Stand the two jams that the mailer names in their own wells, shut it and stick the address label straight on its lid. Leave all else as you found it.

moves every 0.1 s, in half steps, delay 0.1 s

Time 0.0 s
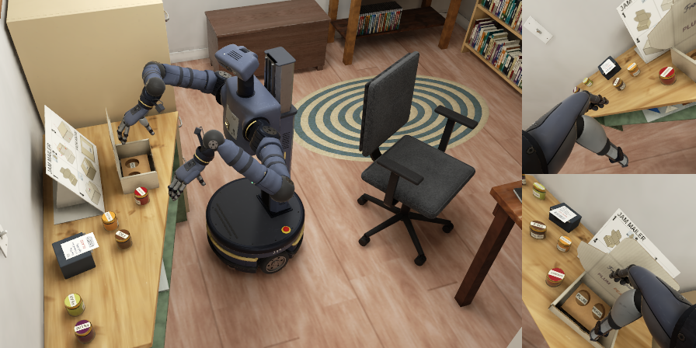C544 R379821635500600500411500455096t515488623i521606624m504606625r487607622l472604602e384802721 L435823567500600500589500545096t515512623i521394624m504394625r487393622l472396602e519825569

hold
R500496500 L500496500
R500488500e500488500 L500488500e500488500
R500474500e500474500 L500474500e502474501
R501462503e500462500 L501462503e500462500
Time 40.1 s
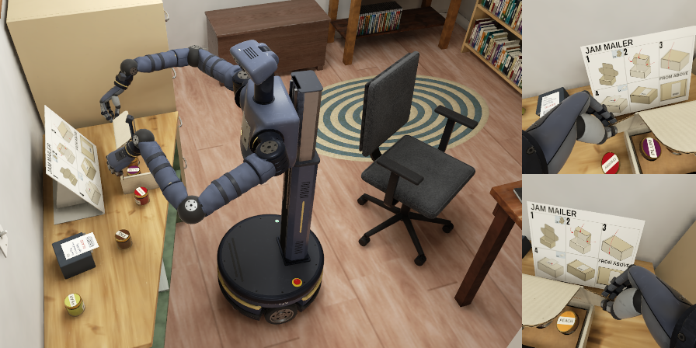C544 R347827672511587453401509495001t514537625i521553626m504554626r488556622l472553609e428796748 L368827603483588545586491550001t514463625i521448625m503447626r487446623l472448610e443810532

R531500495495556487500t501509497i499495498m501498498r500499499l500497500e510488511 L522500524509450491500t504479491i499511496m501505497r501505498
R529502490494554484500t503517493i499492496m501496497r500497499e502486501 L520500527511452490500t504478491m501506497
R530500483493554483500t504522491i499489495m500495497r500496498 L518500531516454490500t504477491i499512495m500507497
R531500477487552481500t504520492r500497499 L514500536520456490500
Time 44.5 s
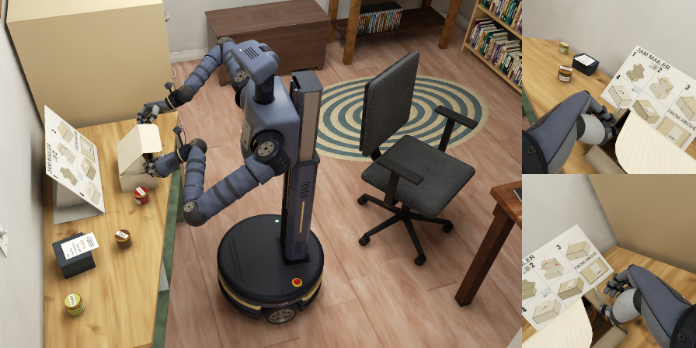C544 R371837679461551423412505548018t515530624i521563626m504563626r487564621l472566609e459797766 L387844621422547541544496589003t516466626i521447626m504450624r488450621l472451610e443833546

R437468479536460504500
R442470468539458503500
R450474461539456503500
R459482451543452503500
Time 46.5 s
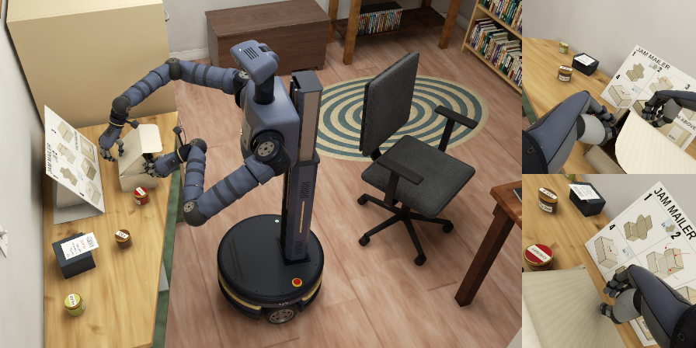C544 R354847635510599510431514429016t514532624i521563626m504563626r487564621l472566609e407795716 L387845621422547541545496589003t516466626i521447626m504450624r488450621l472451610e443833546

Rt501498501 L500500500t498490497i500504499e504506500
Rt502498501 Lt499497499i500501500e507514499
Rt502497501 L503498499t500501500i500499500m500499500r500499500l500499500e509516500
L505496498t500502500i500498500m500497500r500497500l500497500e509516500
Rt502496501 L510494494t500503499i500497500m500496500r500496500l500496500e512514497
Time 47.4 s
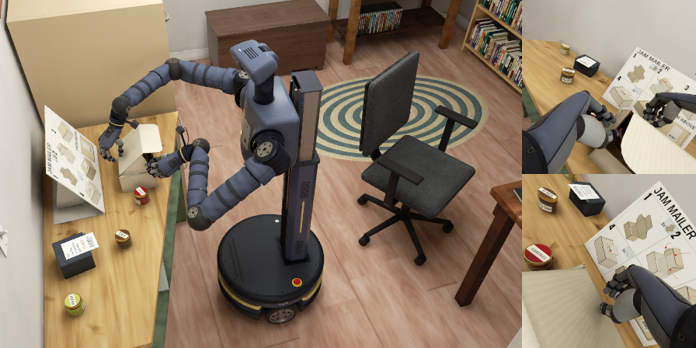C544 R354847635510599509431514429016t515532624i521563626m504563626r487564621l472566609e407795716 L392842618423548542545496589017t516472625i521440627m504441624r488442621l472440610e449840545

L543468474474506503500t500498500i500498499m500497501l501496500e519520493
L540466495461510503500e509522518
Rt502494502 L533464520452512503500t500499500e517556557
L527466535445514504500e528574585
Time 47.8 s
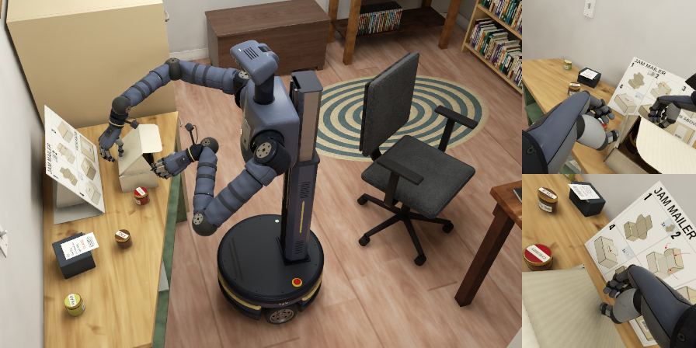C544 R354847635510599510431514429017t515531624i521563626m504563626r487564621l472566609e407795716 L401835614424555535550516585019t515471625i521436625m504437625r488436621l473434610e453847549

Rt502494501 L527468542440514505500e522560588
R504506502t502494501 L519468549437514505500e500526578
L507472559437514505500e482500569
Rt502494501 L492474572437516505500e471484564
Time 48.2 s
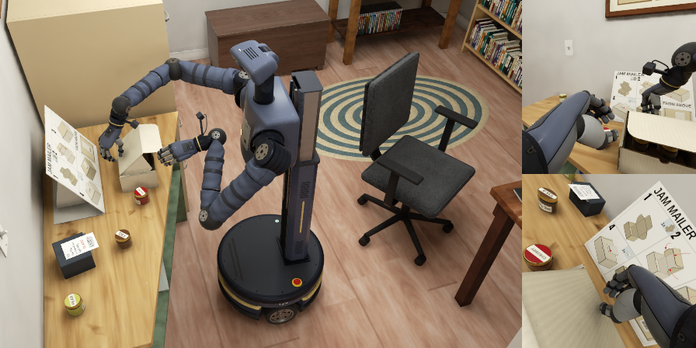C544 R354847635510599510431514429017t515531624i521563626m504563626r487564621l472566609e407795716 L406829623425564516557551565019t515470625i521436625m504437625r488436621l473434610e453854566

L478478583439516506500e451456556
Rt502493501 L464484589440516505500e442440547
L456492587443514504500e451442547
L462500570454512503500e468458538
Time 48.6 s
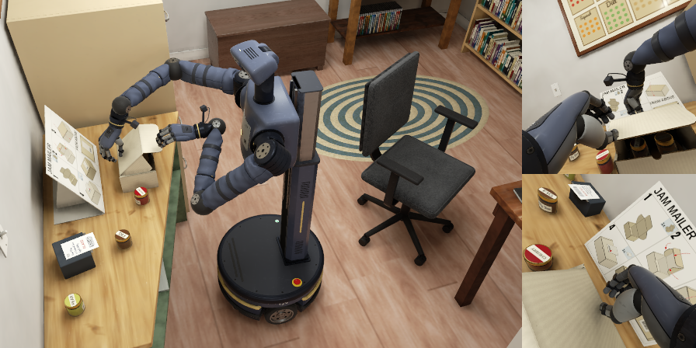C544 R354847635510599509431514429017t515531624i521563626m504563626r487564621l472566609e407795716 L399825642423564492560576525019t515470625i521436625m504437625r488436621l473434610e443844577

L473504547470510503500e482474523
L483504525484506501500e491486509
L492502512
L498502504498502499500
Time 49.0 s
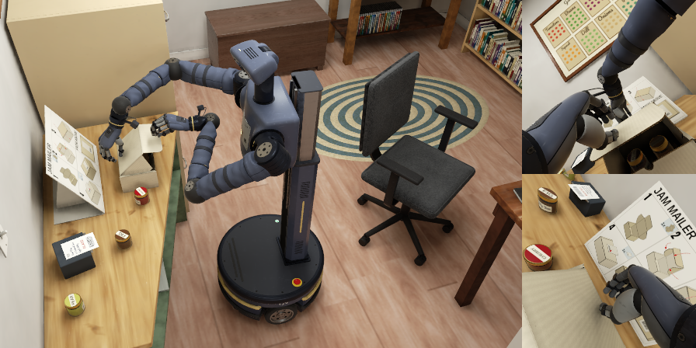C544 R354847635510599510431514429018t515530624i521563626m504563626r487564621l472566609e407795716 L395825648422561486560579511019t515470625i521436625m504437625r488436621l473434610e441840581

Rt502494502
hold
hold
L497508501501500503500t500498500i500502500m500502500r500501500l500502500
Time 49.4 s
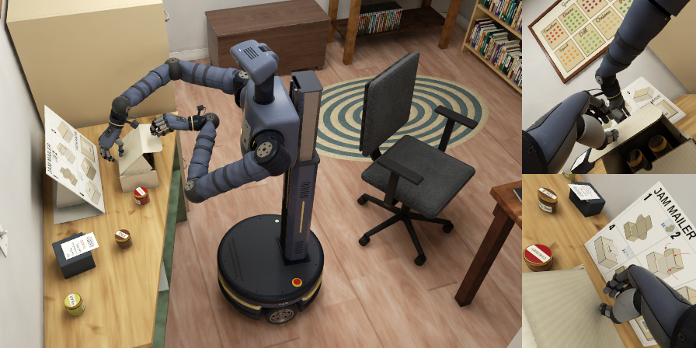C544 R354847635510599509431514429018t515530625i521563626m504563626r487564621l472566609e407795716 L395825648422561486561579510019t515470625i521436625m504437625r488436621l473434610e441840581

L494518504t500494500i500505500m500505500r500504500l500506500
L491526505501500503500i500505500
L488530503500500504500t500495500i500505500m500505500r500504500l500506500
Rt502493501 L485536499498500508500t500495500i500505500m500505500r500504500l500506500
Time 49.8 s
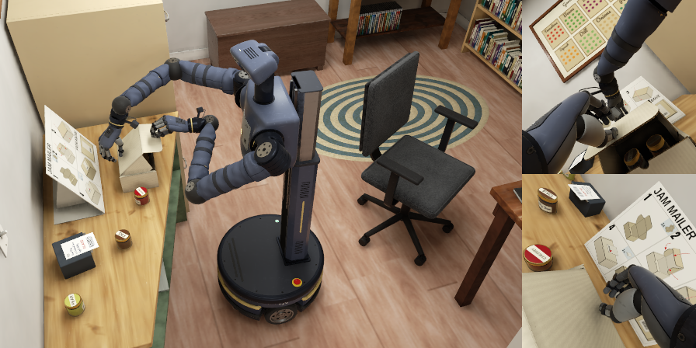C544 R354847635510599509431514429018t515530625i521563626m504563626r487564621l472566609e407795716 L393829649421560486559580510009t515465624i521441625m504441625r488440621l473439610e442842580

L479540497499500511500t500496500i500505500m500505500r500504500l500506500e514520485
R502506501 L473540491498500513500t500496500i500506500m500505500r500504500l500505500e520528485
Rt502493501 L469536490498500513500i500504500m500502500r500505500e517522484
L473532491497500512500t500491497i499506498m500503499r500505500e511514487
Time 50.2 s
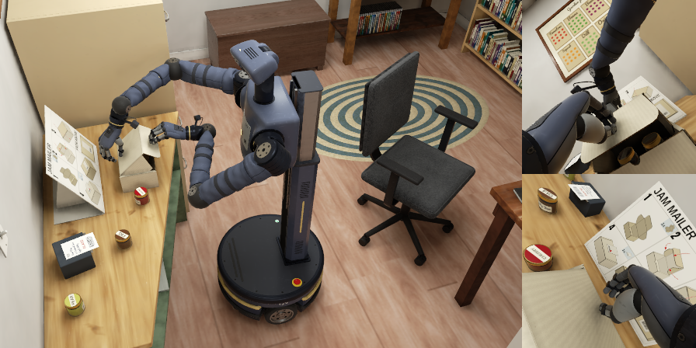C544 R354847635510599509431514429018t515530625i521563626m504563626r487564621l472566609e407795716 L389837648417553485552585509000t516459624i521447626m504447626r488445621l472446610e445846577

R504506502 L478532494497500510500t502476490i499514494m500507497e515518492
R507508503 L490536497498500508500t505464479i498521489m500509495e526530497
R507508503 L502538501t506463477i498522488m501510494
R507508503t502494501 L508540502501500503500i497522489
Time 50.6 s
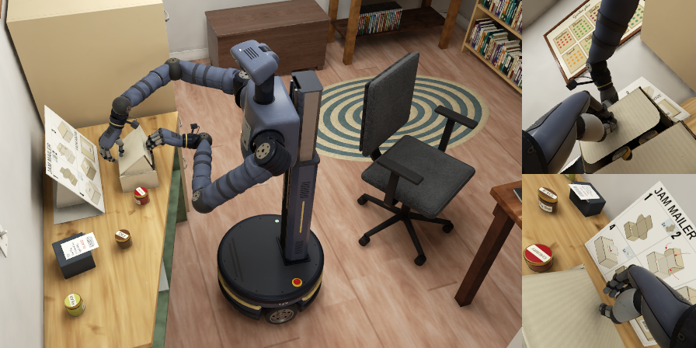C544 R354848635510599509431514429018t515530624i521563626m504563626r487564621l472566609e407795717 L386843647413547485546588508000t514452622i522449625m504450624r488449621l472447610e449851576

R507510503 L510538503t507468480e523524502
R510510503 L508532502m499510495e527526504
R508510502 L506524501m498510495e524522505
L504516500t504471482i498521489m497509496e514514502
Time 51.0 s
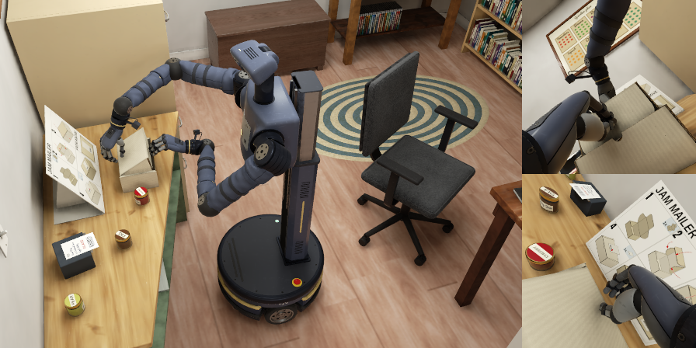C544 R355848635510599509431513429017t515531624i521563626m504563626r487564621l472566609e407795717 L388850648412546485545589508000t515451622i522447626m507450625r488449621l472447610e454856577

R504506502 Lt503479487i498517492m498506497
L498502499t503487493i500512496m499504499
Lt502496497i501506498m501501500
Lt501504500i500501500m500499501
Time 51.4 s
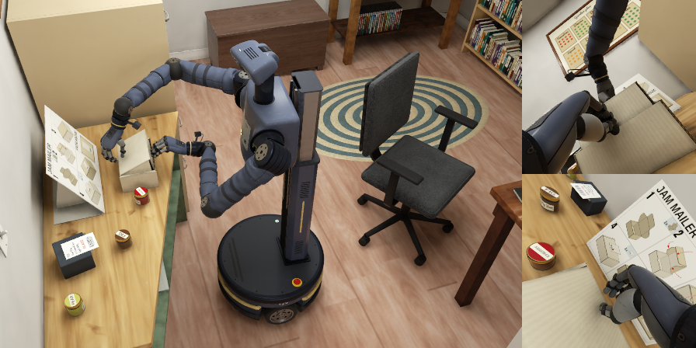C544 R355849635510599510431514429018t515531624i521563626m504563626r487564621l472566609e407796717 L389852648413546485545589508000t514452621i523450626m503450625r488449621l472447610e455857577

Lt500504500i499499500m500498501
R504502502t501499501i500495500m500495500r500496500l500495500 L498498499m499498501
R507490503t500503501i500494500r500495500l500494500 L501492498t500505500i501496501m499495501r499496501l500496500
R516474508t500504500i500493499m500494499r500495500l500494500 L504486500t500512501i501489502m499489501r499491501l498490500
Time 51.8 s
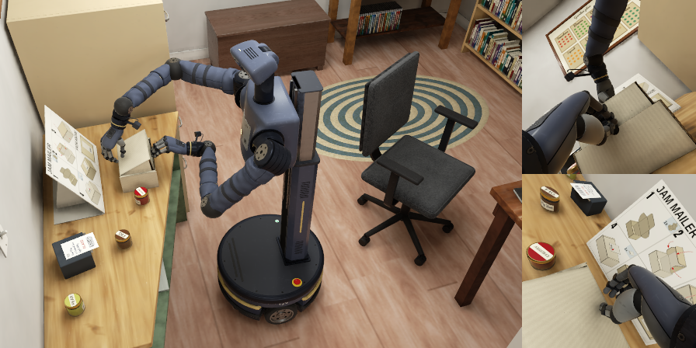C544 R356848635510599510431514429014t515532624i521561626m504561626r487562622l472563609e408795718 L389852648413546485546589508000t513457622i522449625m503449625r488449621l472447610e455857577

R538462518t500505500i500493500m500494500r500495500l500494500 L514478502t500516501i501484502m500489500r500486500l500486500
R558462528t500506500i500494500r500495500l500494500 L525472503500502500500t500513501i500485501m500489500l500490500
R566466529t500505500i500495500m500495500r500495500l500494500 L536478484509516500500i498492499m501493500l501494499
R560476527t500504500m500496499r500495500 L544490455516526499500t501502501i498497498e516504408
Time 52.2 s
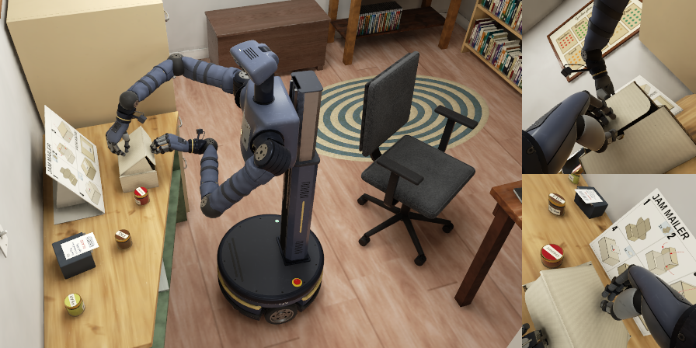C544 R366840641509599509431513429000t514541624i521553626m504553626r487555622l472554610e412792726 L394847648412547490546588508024t514473623i523432627m503436625r488435622l472433609e456857574

R543500516t501499500i500497499m500499499r500496500 L544494408516524494500i499501499m501497500e527498371
R530522508t501505498i500495498m500498499 L536490373512514493500t501499501e537486354
R524540505t502510497i499491497m500496499 L511492357508498493500t500495499i500504499m501502499r500506500l500506500e542476362
R522550506t503516494i499488495m500494498 L483496354503486495500t500490498i500505499m500504499e539466381
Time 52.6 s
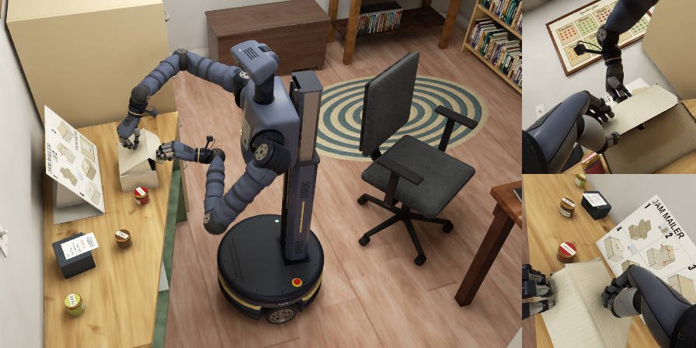C544 R373841643509599509431513429000t514544623i521552626m504552625r487551622l472553610e414793731 L401846629414551504551586510030t515478625i522433626m504433625r488434622l472432609e463855546

R519552507 L457504359499478497500t501488498i499505499r500499500l500500501e532464405
R513540506 L441510365496474498500t501493499i499504499l500496500e527466426
R507530503 L433510368496472500500t500504502i500497501m500498501e521466442
R504520502 L430506369496472500500i500496501r500498500e516466452
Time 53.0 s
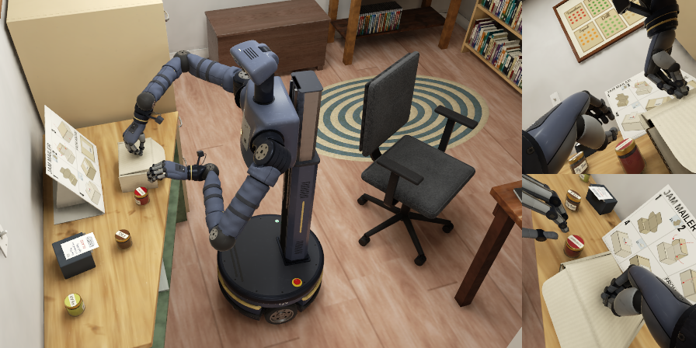C544 R376850644510599509431513429000t514545623i522551625m504551625r487551622l472552610e415796733 L392847599415552490550585518013t516466623i521439624m504437624r488435622l472434609e469847529

R502516501 L430506369496472498500e514466458
L427506370495472497500e508468464
R502516501503500499500 L427508370495476497500e508470470
Rt503507497i499495498m500497499 L428512372495478497500e505474476
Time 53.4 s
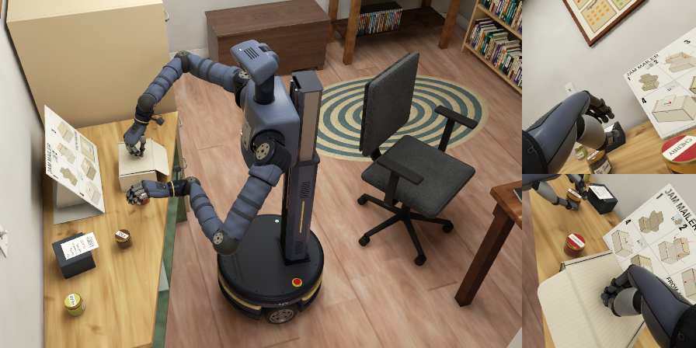C544 R376850644509599509431513429000t513544623i522550625m504550625r487551622l472552610e415796733 L377848570420552472547585525022t515472625i521435626m504435625r488434622l472433609e471840521

Rt502500500i500499500m500499500 L432518379495480496500e499478484
L436522394495482493500e494482490
Rt501501499 L450520425497488492500e490488497
Ri500501500 L464516459498494495500e490494502
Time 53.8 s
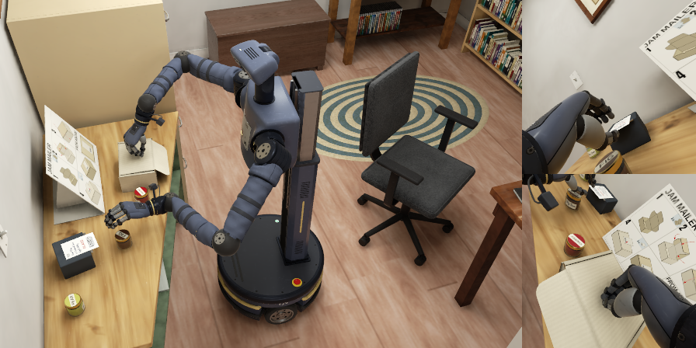C544 R376850644509599509431513429000t514541624i521549625m504550625r487551622l472552610e415796733 L362852543427555459547584529022t515472625i521435626m504435625r488434622l472433609e470836518

L481512484499498497500
L491506496
R503514504
hold
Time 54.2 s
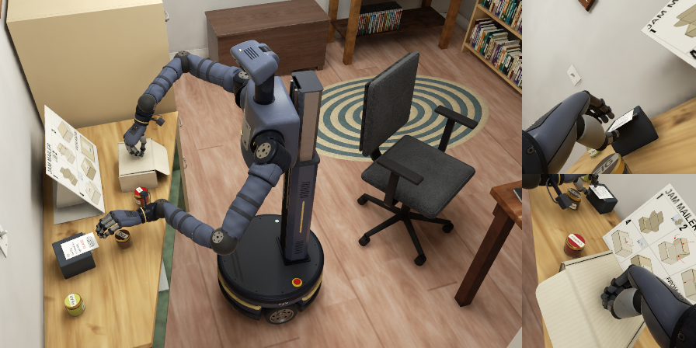C544 R376850644509599509431513429000t514541623i521549625m504550625r487551622l472552610e415796733 L360854541428555458547583529022t515472625i521435626m504435625r488434622l472433609e469836519

L498502504
R503514504
R503512504t501502499l500501500 L503500504t500503500i500497500m500497500r500497500l500496500
R503500504t500498500i501505501m500503500r500503500l500503500 L516486512498504499500t500504500i500496500m500496500r500496500
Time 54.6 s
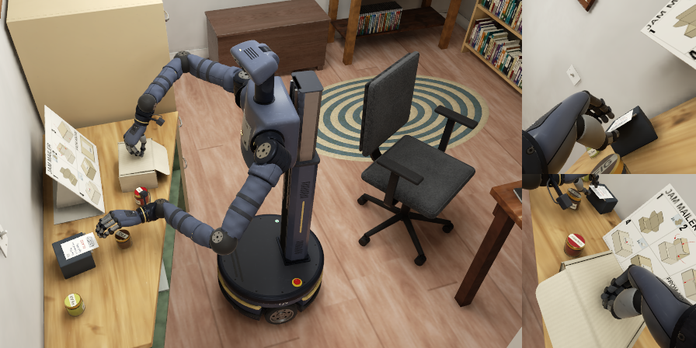C544 R376850644509599509431513429000t514541623i521549625m504550625r487551622l472553610e415796733 L360854541428555458547583529022t515472625i521435626m504435625r488434622l472432609e469836519

R501486503t500492500i501511501m500510500r500509500l498508500 L533474529497508501500
R490472497t500488501i501516502m500513501r501508499l500512500 L555474557496520505500
R476460491500502500500i500512500m500510500r500510500 L571480578495532506500e537492473
R465462485500504500500t501495501i500508500e485478475 L576492592492540507500e539492474
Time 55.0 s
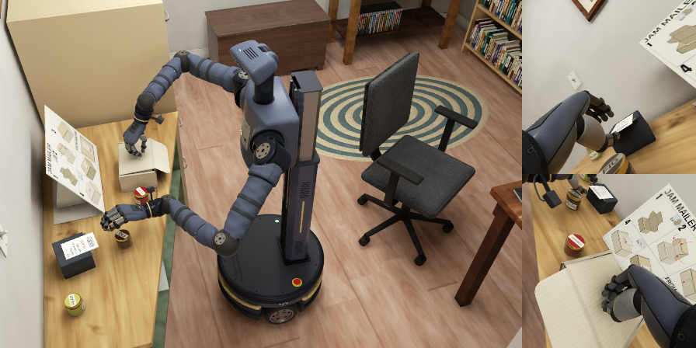C544 R375847644510599510431514429014t514532624i522562626m504560626r488559621l472562610e414794731 L368849551423553465549585521030t515475625i521431626m504431625r488430622l472429609e475835515

R458470482500506500500i499501499 L573500597492544507500e537496478
R449478482500506500500i499499500 L573504602492546507500e535498483
R446486483500504500500 L574502600491546509500e531498486
R443498484 L574502600491548509500e525498490
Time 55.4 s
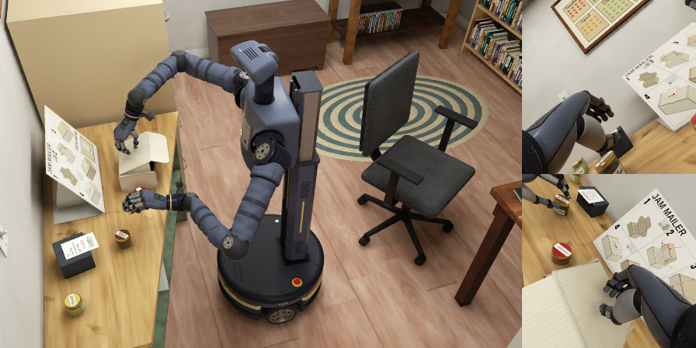C544 R365841640511599509428514432020t514529624i521565626m504563625r487564622l472566610e411791724 L384848572413547488547588501030t515476625i521431626m504431625r488430622l472429609e482835511

R443510484t501501500i500498500 L572502599491548509500e520500492
R449514486 L572502599491546509500e513502495
R460514492499502502500 L571502601492546507500e504502500
R478510496 L568502599492546507500
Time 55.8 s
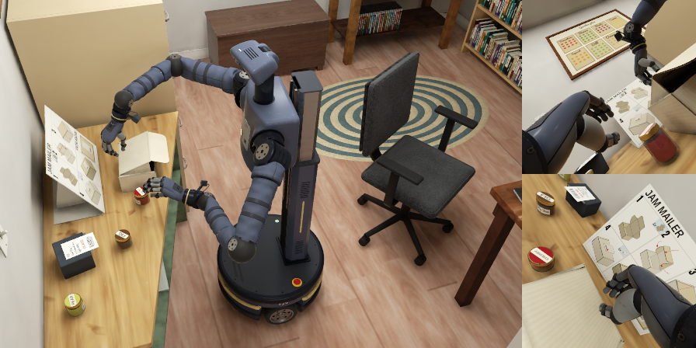C544 R354842637511599509428514432018t515530624i521563626m504563625r487564622l472566610e407793717 L399848594410541514538590480030t515476625i521431626m504431625r488430622l472429609e485835510

R490504497 L562502592492544507500
R496500500 L549502570495534506500
L533502547496524505500
L517502526
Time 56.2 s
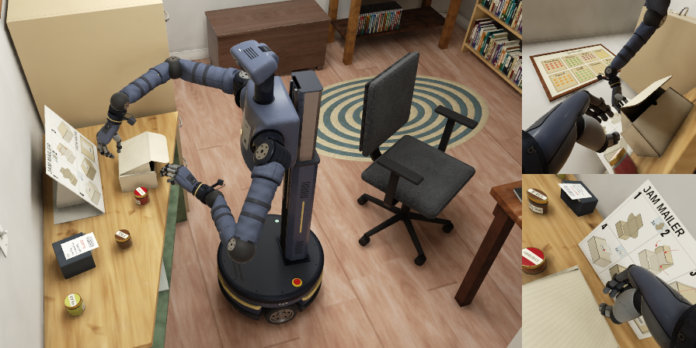C544 R352843636510599509427514433018t515530624i521563626m504563625r487564622l472566610e407793716 L411848611415538536527591467030t515476625i521431626m504431625r488430622l472429609e484836511

L506502512500506500500
hold
L500500500
hold
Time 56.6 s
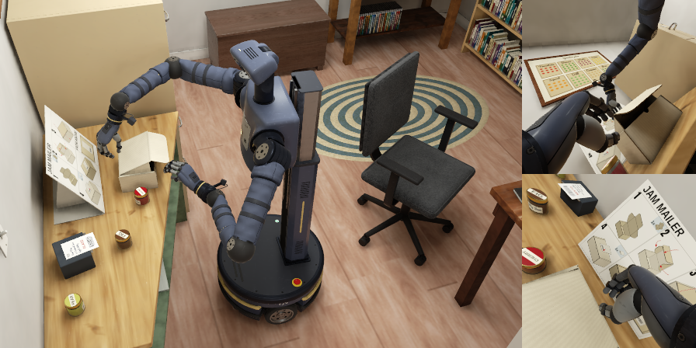C544 R352843637510599509427514433018t515530624i521563626m504563625r487564622l472566610e407793717 L412849614416538539525591466030t515476625i521431626m504431625r488430622l472429609e484837511

hold
L500500513502504510500t500498500i500502500m500502500r500502500l500501500
L503500526504508520500e481514517
L505502536505512527500
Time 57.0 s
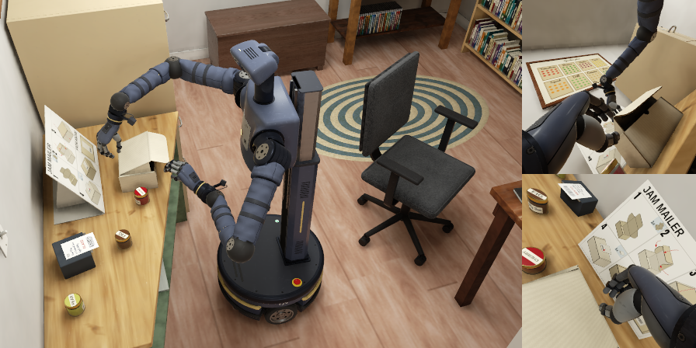C544 R352843636510599509427514433018t515530624i521563626m504563625r487564622l472566610e407793717 L413848617415532542518592466027t515474625i521432626m504432625r488431622l472429609e482838513

L503502539504514529500
L501502540504512529500
L499502539505512527500
L490502535504510520500
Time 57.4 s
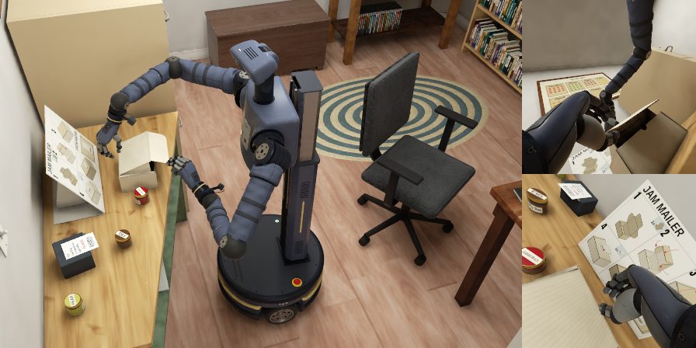C544 R352843637510599509427514433018t515530624i521563626m504563625r487564622l472566610e407793717 L413848625415512551495595469026t515474625i521433626m504433625r488432622l472430609e476843520

L479502530502506510500
L474502523500502504500
L473502518
L477502516
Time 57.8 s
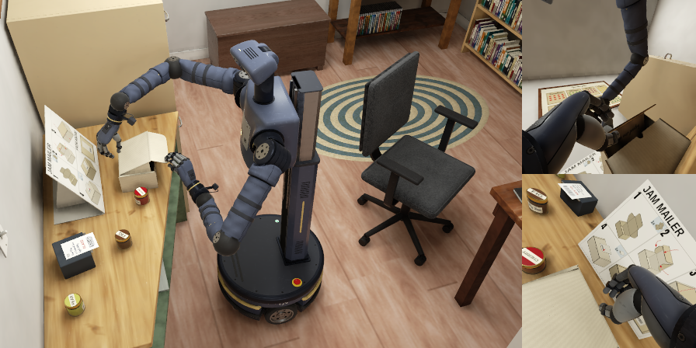C544 R352843637510599509427514433018t515530624i521563626m504563625r487564622l472566610e407793717 L408848631416507553489595470026t515474625i521433626m504433625r488432622l472430609e470844525

L481502513
hold
L496500503
hold
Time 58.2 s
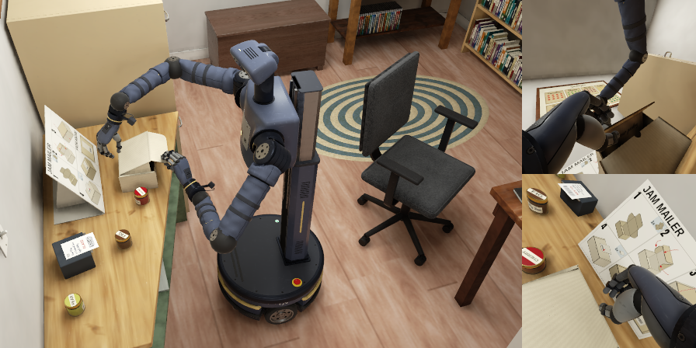C544 R352843637510599509427514433018t515530624i521563626m504563625r487564622l472566610e407793717 L405848632416507553489595470026t515474625i521433626m504433625r488432622l472430609e469845527

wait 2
L500500500t500494500i500506500m500505500r500505500l501505500
hold
Lt500495500i500506500m500506500r500505500l500505500
Lt500495500i500506500m500506500r500505500l500504500
Lt500495500i500506500m500506500r500505500l500504500
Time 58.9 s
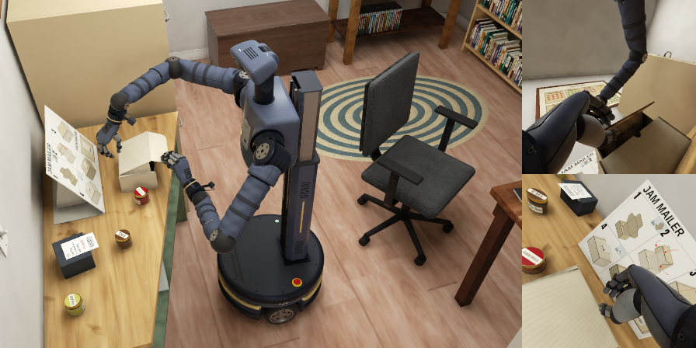C544 R352843637510599509427514433018t515530624i521563626m504563625r487564622l472566610e407793717 L405848632416507553489595470014t515468625i521439626m504439626r488437622l472435609e469845527

Lt500495500i500507500m500506500r500505500l500504500
Lt500495500i500507500m500506500r500505500l500504500
Lt500494500m500506500r500505500l500504500
Lt500497499i500503499m500501499r500509500l500508500
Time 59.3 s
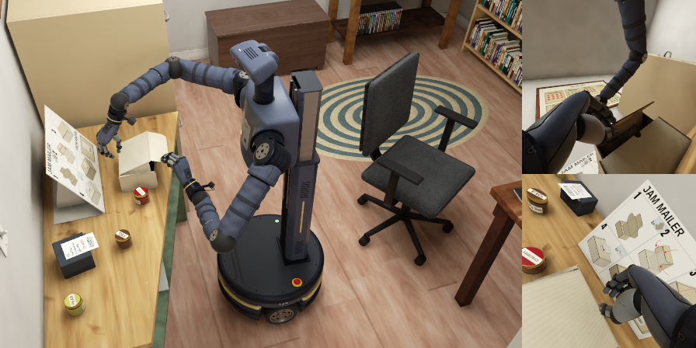C544 R352843637510599509427514433018t515530624i521563626m504563625r487564622l472566610e407793717 L405848632416507553489595470003t515463625i521446627m504446626r488444622l472440609e469845527

Lt500492497i500505498m500501499l500509500
Lt501488495i499506497m501502498
Lt501485495
L498492499502498496500t501486495i500503498r500503499
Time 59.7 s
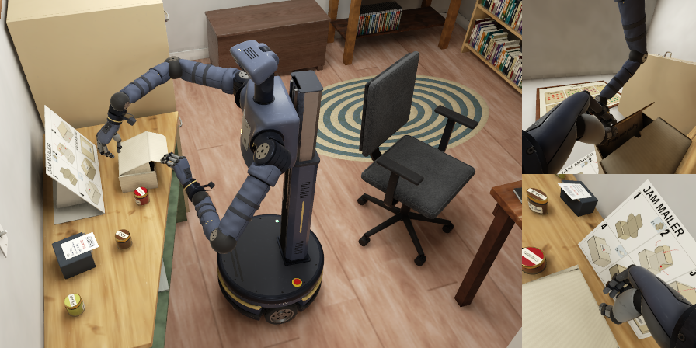C544 R352843637510599509427514433018t515530624i521563626m504563625r487564622l472566610e407793717 L405848633416507553489595470001t515464625i521449626m504447625r487450623l472449609e468845527

L494478499504496491500i500503498
L490464497505494485500i500503498
L487458498507494481500
L486458498507492481500
